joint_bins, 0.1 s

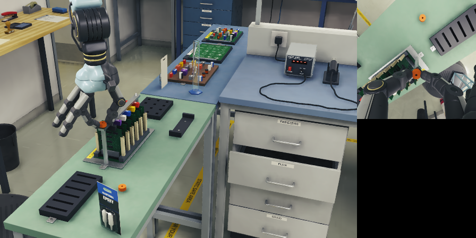R joints 0 39 -54 124 51 42 82, 447 -365 898, 2 0 -100, -99 -16 -2, 16, tips 0 -21 175, 30 121 160, 0 18 177, -30 122 159. Torso joints 486. Camera 258 -1472 1470, 32 83 -46, 93 -36 0

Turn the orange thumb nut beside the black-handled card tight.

124 133 121 128 135 132 158 2 128 128 128 128 125 130 128 128 128 128 125 130 128
